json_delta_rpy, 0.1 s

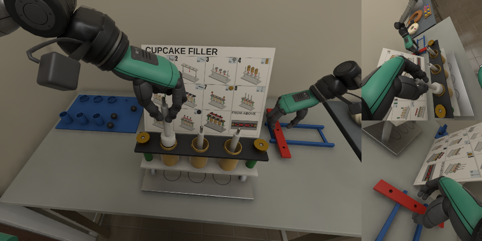R 572 -247 850, -1 0 -100, -9 100 0, 39, tips 15 20 124, 23 74 125, 7 73 125, -10 40 66, -21 40 59. L 347 96 1076, 3 -1 -100, -40 91 -2, 3, tips 16 -39 124, 24 -54 125, 6 -59 126, -10 -43 56, -22 -42 51. Base. Head 11 43. Camera 123 16 1321, 65 14 -75, 19 -98 -2

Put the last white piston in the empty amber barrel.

{"left": {"position": {"x": -0.1, "y": 0.0, "z": -7.2}, "grip": 0.00}}
